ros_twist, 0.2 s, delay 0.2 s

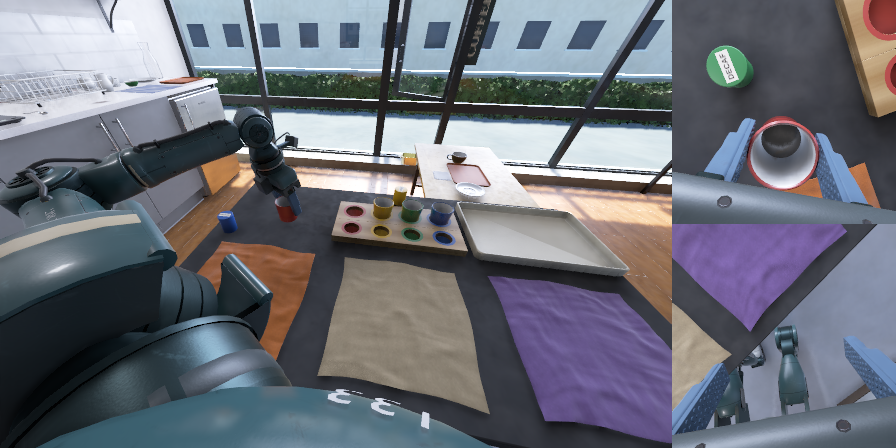R 358 -179 980, 0 0 -100, 0 -100 0, 110. L 363 477 858, 24 0 -97, 0 -100 0, 55. Base. Head 43 39. Camera 92 58 1191, 57 53 -63, 68 -73 0

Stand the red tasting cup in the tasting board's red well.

right_twist: {linear: {x: 0.000, y: 0.000, z: 0.000}, angular: {x: 0.00, y: 0.00, z: 0.00}}
right_gripper: {position: 0.110}
left_twist: {linear: {x: 0.141, y: -0.075, z: 0.000}, angular: {x: -0.03, y: -0.02, z: -0.11}}
left_gripper: {position: 0.050}
cmd_vel: {linear: {x: 0.000, y: 0.000}, angular: {z: 0.00}}
head: {pan: 0.00, tilt: 0.00}
